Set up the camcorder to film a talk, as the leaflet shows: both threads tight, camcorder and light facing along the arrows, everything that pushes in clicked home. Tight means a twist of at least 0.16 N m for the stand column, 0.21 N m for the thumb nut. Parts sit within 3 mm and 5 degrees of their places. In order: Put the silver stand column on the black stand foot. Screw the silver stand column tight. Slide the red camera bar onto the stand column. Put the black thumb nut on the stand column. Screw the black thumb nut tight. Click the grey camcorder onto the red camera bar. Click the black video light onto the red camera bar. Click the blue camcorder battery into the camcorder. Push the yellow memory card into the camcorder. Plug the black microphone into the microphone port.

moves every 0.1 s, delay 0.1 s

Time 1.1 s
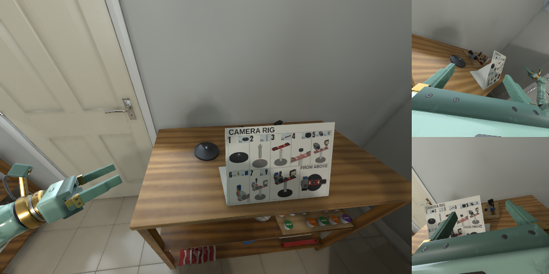C538 R642559308472508596596505528110e617597212 L441576310573507568564458435110e388596205 E500538

hold
R500497500e501496497 L500497500
R500491499e503487493 L500491499e498491500
R500483499e504479490 L500483499e497483499
R499477498e504473491 L500477499e496478500
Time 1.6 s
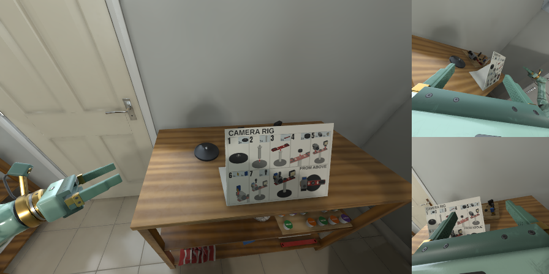C538 R642559308472508596596505528110e617597212 L441576311573507568564458435110e388597206 E500538

R500474499e505471491 L500474499e495476501
R500474500e505472493 L500475500e496477501
R500478500e503475495 L500478500e497478501
R500479500e502476495 L500479500e497478500
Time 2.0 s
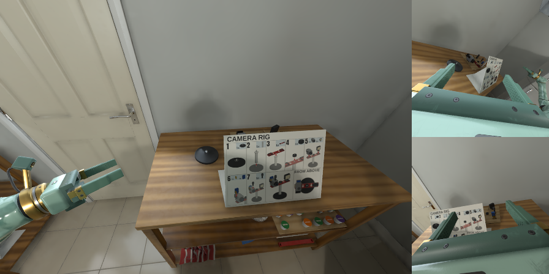C538 R642557311472508596596505528110e620593211 L441574313573507568564458435110e386595210 E500538

R500479500e502476495 L499480500e498478500
R500480500e502477495 L499480500e498479500
R500482500e502478495 L500482500e498479500
R500485501e501479495 L500485500e499480499
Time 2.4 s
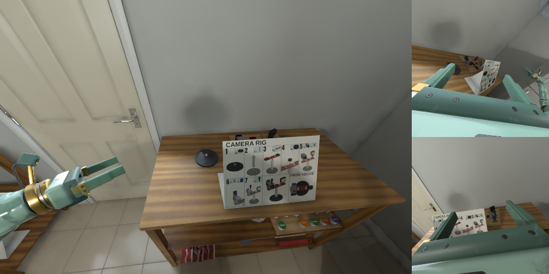C538 R642558314472508596596505528110e621592212 L441574316573507568564458435110e385596212 E500538

R500490501e500483495 L500490500e500484498
Re500492496 Le500492499
L500500500
hold
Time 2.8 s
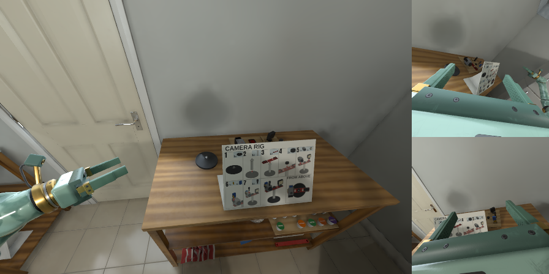C538 R642560315472508596596505527110e621590211 L441577318573507568564458435110e384595213 E500538

hold
hold
L500499500 B500499502
B499496509
B498491520
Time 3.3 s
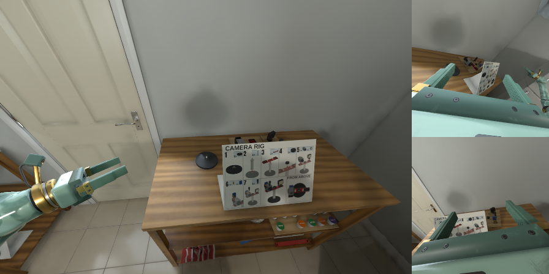C538 R642559315472508596596505528110e621590211 L441577318573507568564458435110e384595213 E500538

B496486531
B495481541
B495476552
B494472560
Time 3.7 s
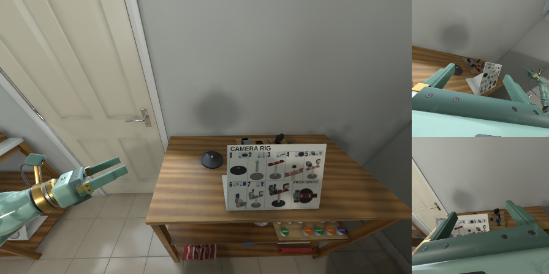C538 R642559315472508596596505527110e621590211 L441577318573507568564458435110e384595213 E500538

B493468568
B493466572
B493465575
B493464577
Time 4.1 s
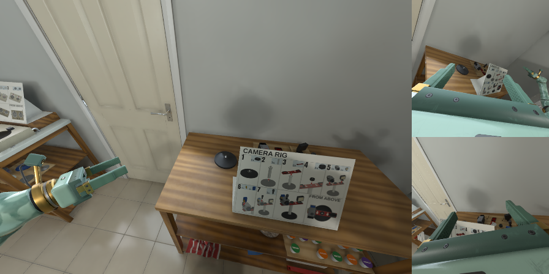C538 R642559315472508596596505528110e621590211 L441576318573507568564458435110e384595213 E500538

B493465577
B494467572
B494468567
B494471562
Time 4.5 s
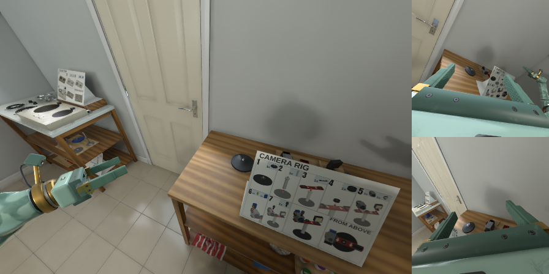C538 R642559315472508596596505528110e621590211 L441576318573507568564458435110e384595213 E500538

B494475554
B495480544
B496484534
B497489523
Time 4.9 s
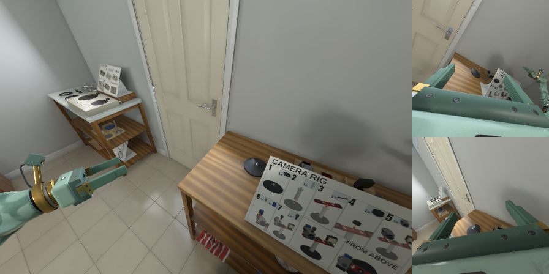C538 R642560315472508596596505528110e621590211 L441576318573507568564458435110e384595213 E500538

B499495511
hold
hold
hold
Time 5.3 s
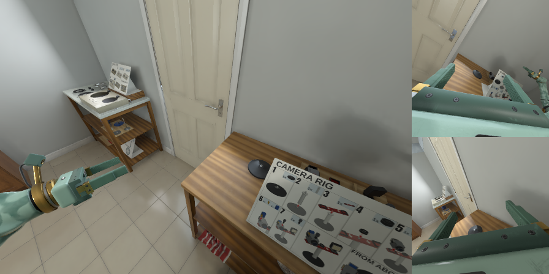C538 R642559315472508596596505528110e621590211 L441576318573507568564458435110e384595213 E500538

hold
hold
hold
hold
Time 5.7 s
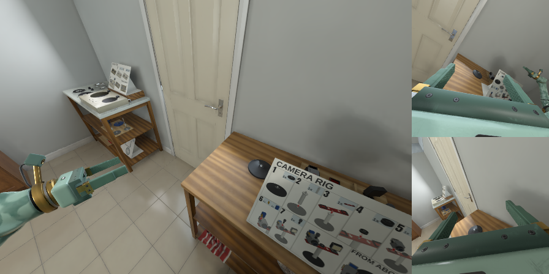C538 R642559315472508596596505528110e621590211 L441576318573507568564458435110e384595213 E500538

B499499502
B497497510
B492492523
B487487537
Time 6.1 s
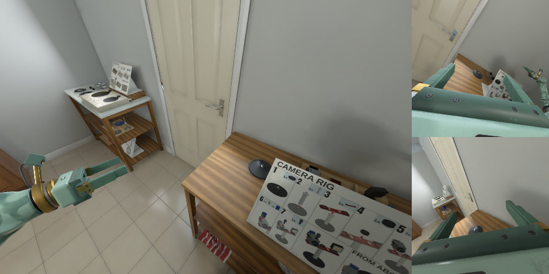C538 R642559315472508596596505528110e621590211 L441577318573507568564458435110e384595213 E500538

B483483550
B481480559
B479477566
B477475571
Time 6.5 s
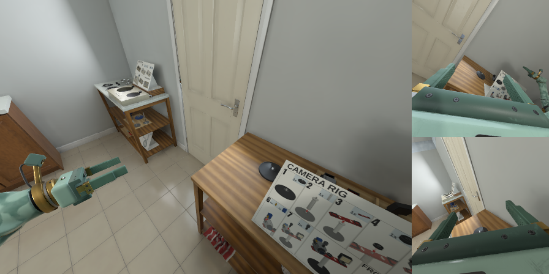C538 R642559315472508596596505528110e621590211 L441576318573507568564458435110e384595213 E500538

B476475571
B478476568
B480479561
B482482553
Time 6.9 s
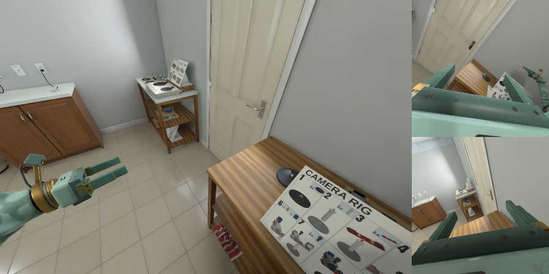C538 R642559315472507596596505528110e621590212 L441576318573506568564458435110e384595214 E500538

B486486541
B491491527
B496496513
hold
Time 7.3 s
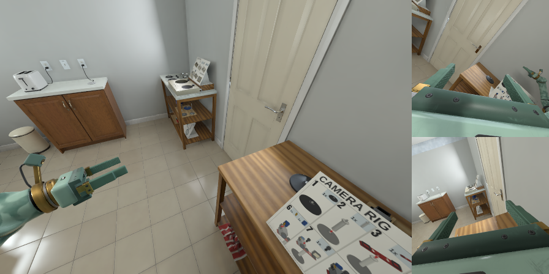C538 R642559315472507596596505528110e621590212 L441576318573507568564458435110e384595214 E500538

hold
hold
hold
hold
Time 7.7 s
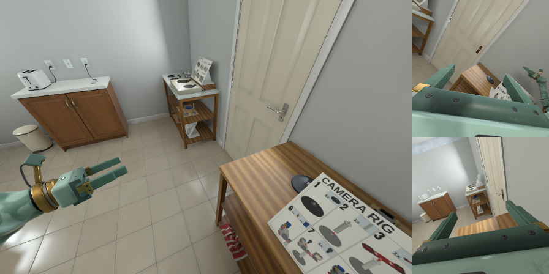C538 R642559315472508596596505528110e621590211 L441576318573507568564458435110e384595213 E500538

hold
hold
E488500
E463500
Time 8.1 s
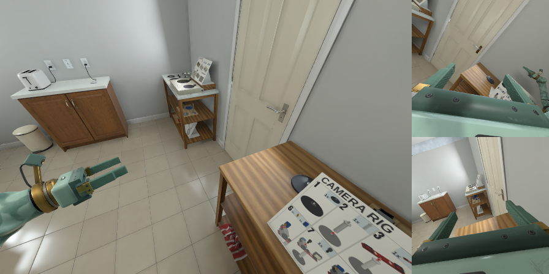C538 R642559315472508596596505528110e621590211 L441576318573507568564458435110e384595213 E500538

E431500
E399500
E376500
E361500
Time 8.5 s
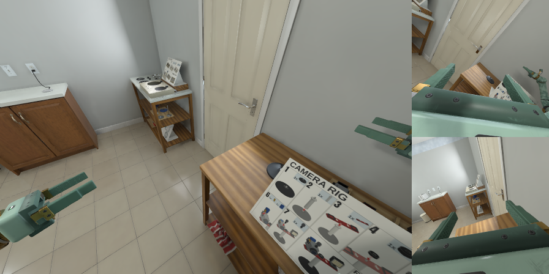C538 R617559347450508586586505550110e622590241 L422576300554507584578458453110e392595185 E486538

E360500
E372500
E396500
E427500
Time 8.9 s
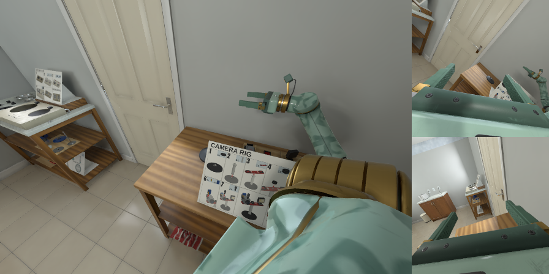C538 R530559392410508542543505590110e595590308 L396576243498507600591458505110e437595131 E452538

hold
hold
hold
hold
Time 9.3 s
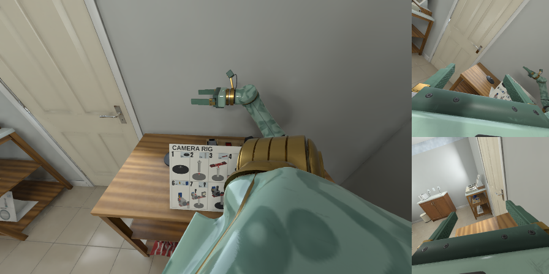C538 R489559394402508519519505598110e573590328 L396576217473507596587458527110e463595118 E437538

hold
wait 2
R506501499494501496500
R514504499487502492496
R521507498480503489500
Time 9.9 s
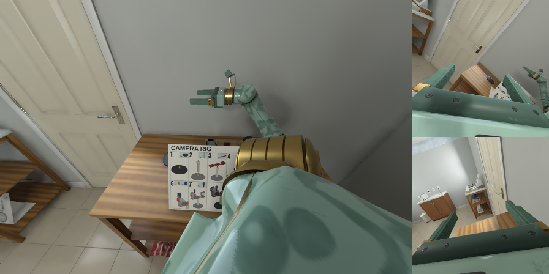C538 R489560394402511518519508598110e574589329 L396576216472507596586458528110e464595118 E437538

R525510498476505486494
R527513498475507484500
R528515497475508484493
R529516497475510484500
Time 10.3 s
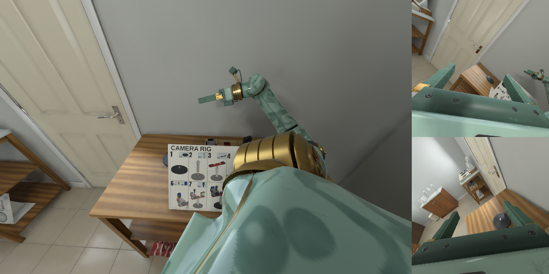C538 R500564393408536518531536588100e582579328 L396576216472507596586458528110e464595118 E437538

R530518497475512483492e511479500
R530519497477514483500e506486501
R530520497478515483491e502492502
R531522497479517482500e500495503
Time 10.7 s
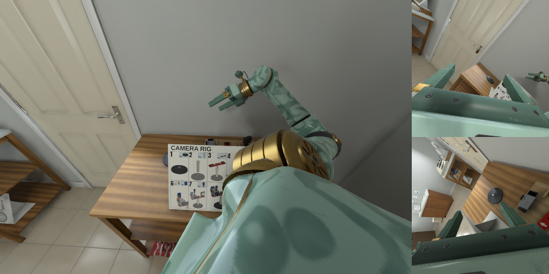C538 R513572392424563515556554563085e587570328 L396576216472507596586458528110e464595118 E437538

R531523497481518482493e501494502
R531525497482519482500e500498501
R532528497483521481494e502495500
R531533497485521481500e502497499
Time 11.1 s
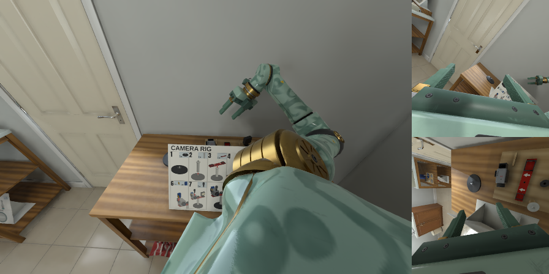C538 R527582390447584510583549527069e587569328 L396576216472507596586458528110e464595118 E437538

R532538497487522481497e503498497
R531542497489522481500e504499495
R530545497491521482500
R526545497493519484500
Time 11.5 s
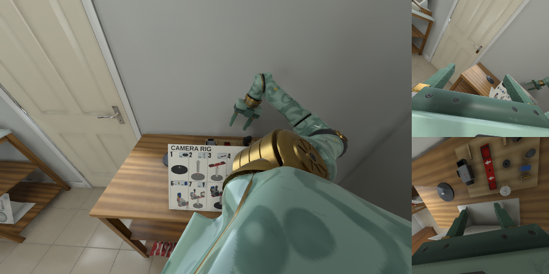C538 R541598389475597505596525488060e589568327 L396576216472507596586458528110e464595118 E437538

R521542498495516486500
R516532498498512490500
R510521499499508493500
R505512499499504496500
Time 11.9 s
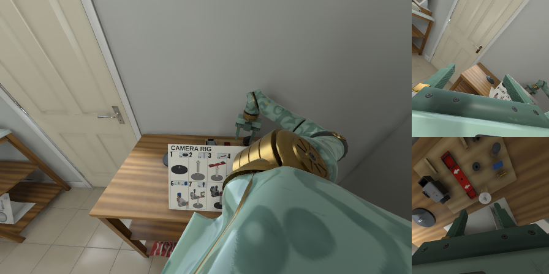C538 R551616387496600500593504463060e589570325 L396576216472507596586458528110e464595118 E437538

hold
hold
hold
hold
R501510499
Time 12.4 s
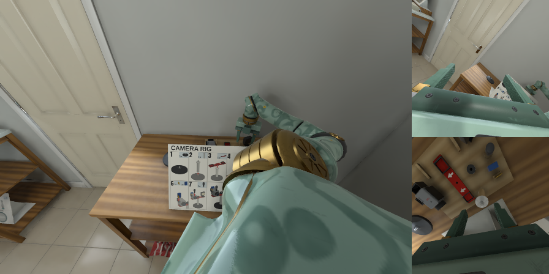C538 R552619387500600500591500459060e588570326 L396576216472507596586458528110e464595118 E437538

R502520498
R502523498
R501524498
R500522499500500500500
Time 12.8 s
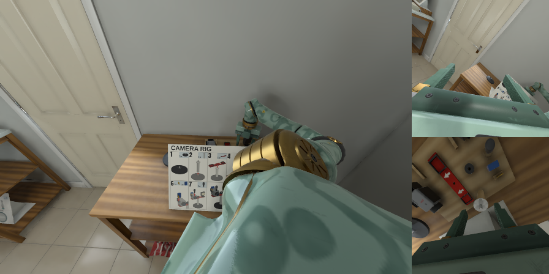C538 R553626387500600499591500460060e588574324 L396576216472507596586458528110e464595118 E437538

R500518500
R500515500
R500512500
R499506500
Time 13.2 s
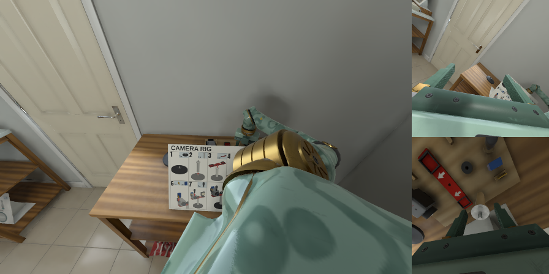C538 R553635386500600499591500459060e586578323 L396576216472507596586458528110e464595118 E437538

hold
hold
R501500499500500500460
R501500499500500500460
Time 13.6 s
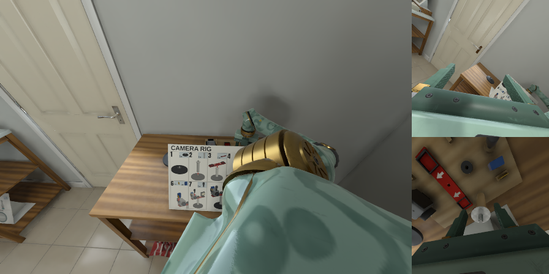C538 R553637387500600499591500459060e586578323 L396576216472507596586458528110e464595118 E437538

R500499500500500500460
R500499500500500500490
R500499500500500500490
R500499500500500500490
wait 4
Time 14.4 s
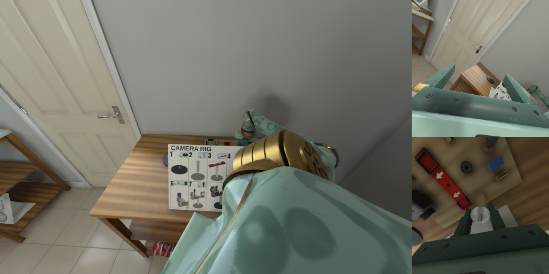C538 R553637386500600499591500459037e586578323 L396576216472507596586458528110e464595118 E437538

hold
hold
hold
R500498500
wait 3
R498489500500499500500e500498501
R495478500499498501500
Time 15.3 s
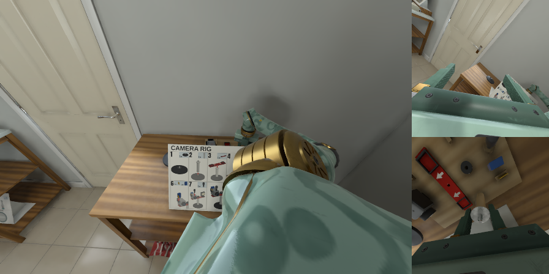C538 R553637386500600499591500459037e586578323 L396576216472507596586458528110e464595118 E437538

R485478501499494504500
R473483503498489507500
R462492505498486509500
R453499506499483510500
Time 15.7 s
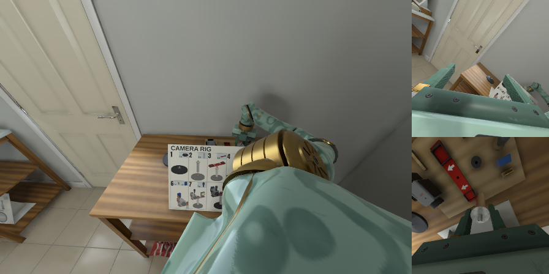C538 R546629387494600497595505468037e585576327 L396577216472507596586458528110e464595118 E437538

R449501505501483509500
R448500505502483507500
R449498505503485504500e477502521
R450497505504486503500
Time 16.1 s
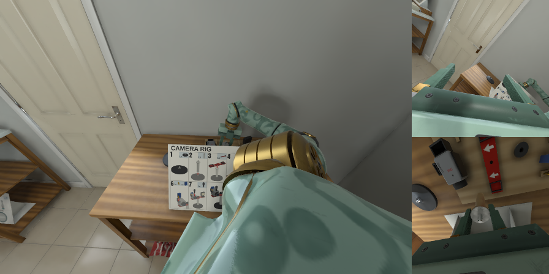C538 R524629390483598494598517494037e577576336 L396577216472507596586458528110e464595118 E437538

R449497505504487502500
R450496504504487501500
R450495505505487500500e469491523
R450496505505486499500e465494521
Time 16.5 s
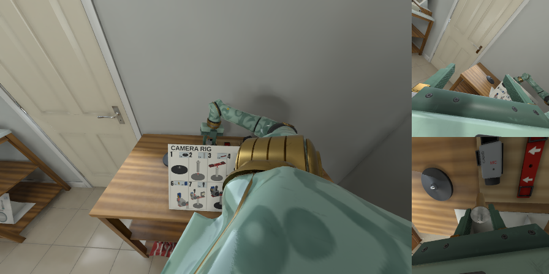C538 R502628392483598495597518515037e565573346 L396576216472507596586458528110e464595118 E437538

R452495505505485498500e461497518
R453494506505484498500e457502514
R453494506505481497500e452505511
R452494505504477495500e447501510
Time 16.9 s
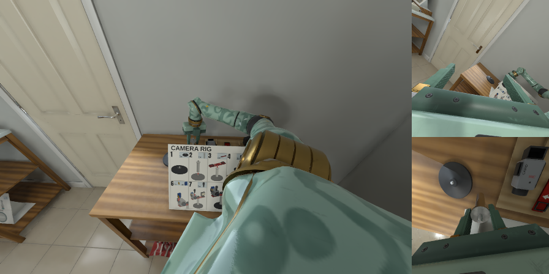C538 R481627394487599498592513538037e548572354 L396577216472507596586458528110e464595118 E437538

R454493505504475494500e447493509
R460492505503476494500e451487506
R470492504502480495500e461485503
R481494503502486497500e475488502
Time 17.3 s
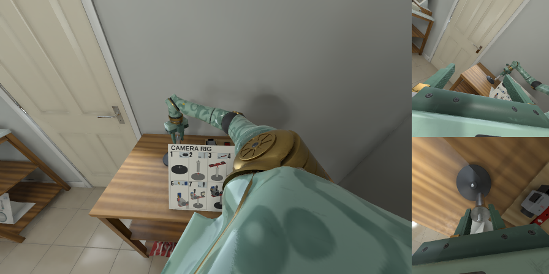C538 R462625396497600499572503569037e525570358 L396576216472507596586458528110e464595118 E437538

R490496501501493498500e487493500
R497498500
hold
hold
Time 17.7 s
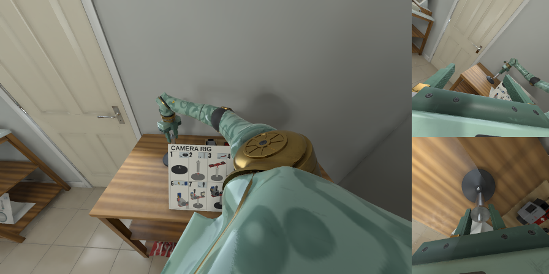C538 R456623397500600500563500578037e517566359 L396577216472507596586458528110e464595118 E437538

hold
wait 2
R501500499
hold
hold
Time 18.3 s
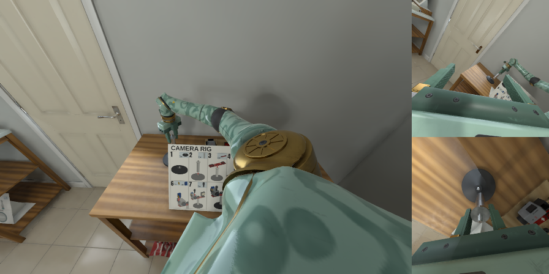C538 R456624397500600500563500578037e517567359 L396577216472507596586458528110e464595118 E437538

hold
R493501504500499500500
R486504508499499500500e478495497
R489507507
R495508504
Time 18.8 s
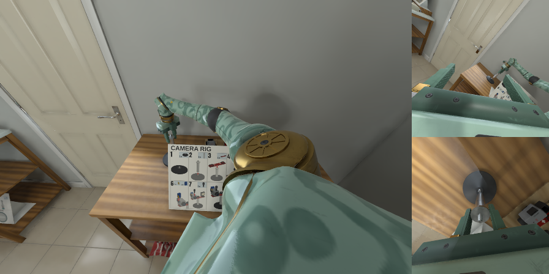C538 R453625399500600499562501578037e512566358 L396576216472507596586458528110e464595118 E437538

R499509501
R500508500
R500508500
R500507499
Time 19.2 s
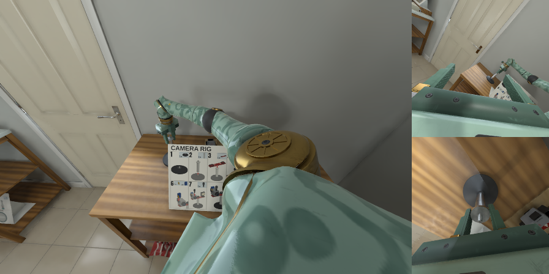C538 R452629400500600499562501578037e509567357 L396576216472507596586458528110e464595118 E437538

R500506499
R500505500
R500503500
hold
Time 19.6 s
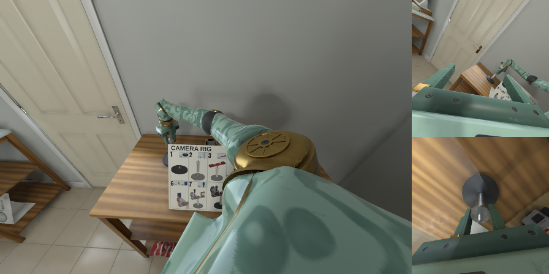C538 R452632400500600499562501578037e508568356 L396576216472507596586458528110e464595118 E437538

hold
R500502499500522500500e501499501
R500502499500543500500
R500502499500550500500
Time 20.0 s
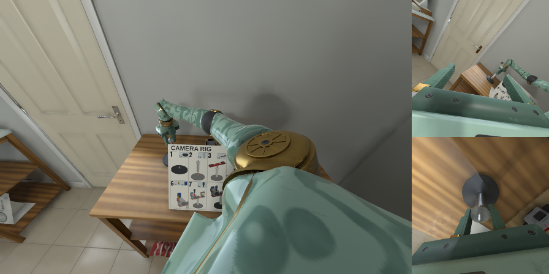C538 R452632400500600499573500569037e508568357 L396576216472507596586458528110e464595118 E437538

R500502499500551500500e499501500
R500502499499551500500
R501501499499551500500e499499501
R500501499499551500500
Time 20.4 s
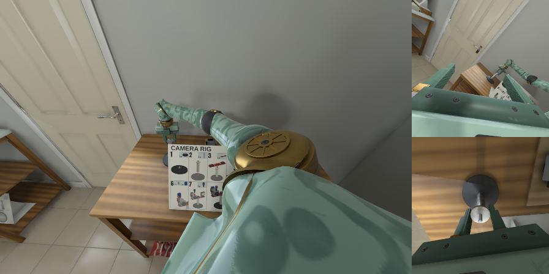C538 R452632400500600500600500499037e508568356 L396577216472507596586458528110e464595118 E437538

R500501499499551500500
R501501499499552500500e500500500
R501501499499552500500
R501501499499552500500e500499500
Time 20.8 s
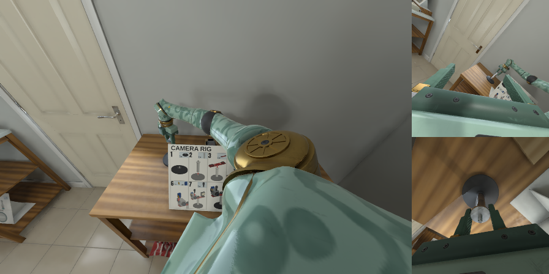C538 R452632400500600500571499429037e508568356 L396577216472507596586458528110e464595118 E437538

R501501499499551500500
R501501499499551500500e500500500
R501500499499551500500
R501500499499552500500
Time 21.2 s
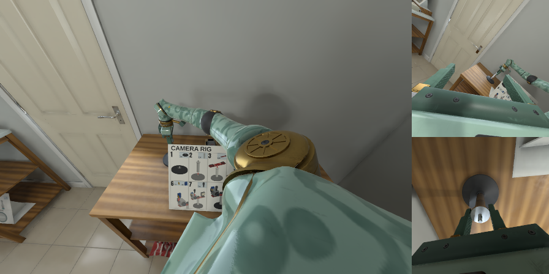C538 R452632400500600500510500400037e508568356 L396577216472507596586458528110e464595118 E437538

R501500499499549500500
R501500498499530500500
hold
hold
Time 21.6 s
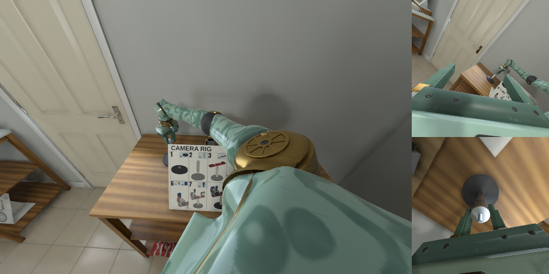C538 R452632400501600500440500420037e508569356 L396577216472507596586458528110e464595118 E437538

hold
R501499499500500500500
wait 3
R500499499500499500510
R500499499500499500509
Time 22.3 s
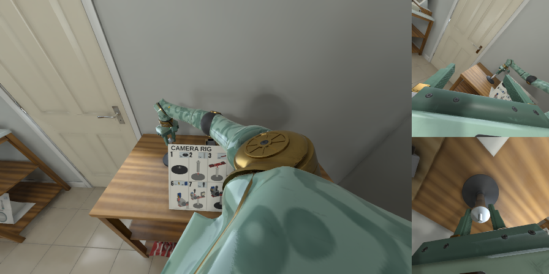C538 R452632400501600500439500421037e508569356 L396577216472507596586458528110e464595118 E437538

hold
R501500500500500500500
R501500500500491500500
R500500499499470500500
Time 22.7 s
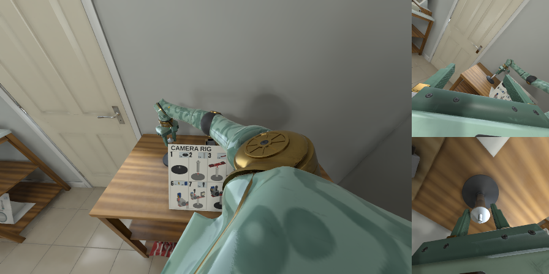C538 R452632400501600500440500420046e508569356 L396577216472507596586458528110e464595118 E437538

R500500499499454500500
R500500500500449500500
R501500500500448500500
R501500500500447500500
